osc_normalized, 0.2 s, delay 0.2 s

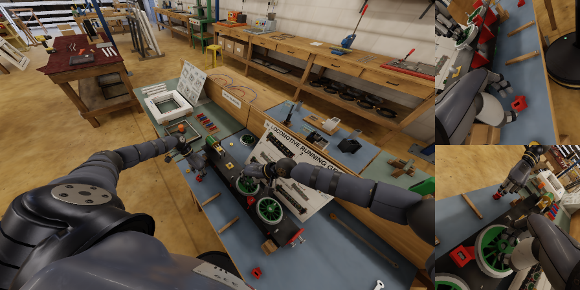R 479 52 145, 0 0 -100, 13 99 0, 22, tips 14 27 125, 24 65 125, 6 64 125, -10 43 56, -22 42 51. L 452 326 61, 0 0 -100, 8 100 0, 32, tips 15 -23 124, 24 -70 125, 6 -70 125, -10 -41 66, -22 -39 60. Base. Camera 120 36 770, 60 30 -74, 45 -89 0

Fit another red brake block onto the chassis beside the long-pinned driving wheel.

[0.001, 0.000, -0.004, 0.000, 0.000, 0.000, 0.59, -0.011, -0.146, 0.044, 0.012, 0.061, 0.017, 0.001, 0.061, 0.024, 0.000, 0.000, 0.000, 0.000, 0.000, 0.000, -0.001, -0.001, -0.033, 0.000, 0.000, 0.000, 0.47, -0.001, -0.031, 0.000, 0.000, 0.025, 0.000, 0.000, 0.022, 0.001, 0.000, 0.000, 0.000, 0.000, 0.000, 0.000, 0.000, 0.000, 0.000]
